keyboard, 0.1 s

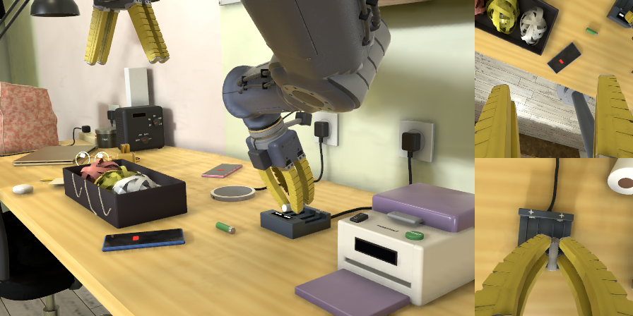R 103 281 927, 33 91 24, 59 0 -81, 11. L -204 10 951, 0 100 0, 91 0 -41, 110. Camera 337, -1 20 98, 100 3 0

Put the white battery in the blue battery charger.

R> d8 f1 w3 x3
